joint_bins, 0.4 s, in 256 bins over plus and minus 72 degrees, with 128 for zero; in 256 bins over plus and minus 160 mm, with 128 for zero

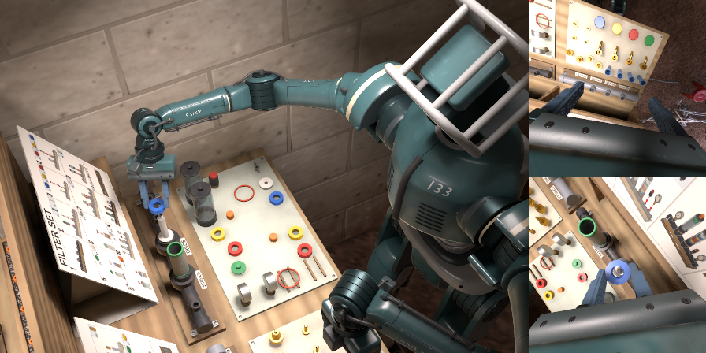R joints 51 55 -38 66 -95 85 -61, 546 -422 231, 21 37 -90, 87 -49 0, 39. L joints 113 50 -94 111 109 -97 62, 406 199 413, 0 0 -100, 0 100 0, 110. Torso joints 488. Base. Camera 721 586 1530, -27 -57 -78, -88 48 -5

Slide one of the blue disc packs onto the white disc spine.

125 127 127 125 128 124 125 84 128 128 128 128 128 128 128 255 128 128 128 128
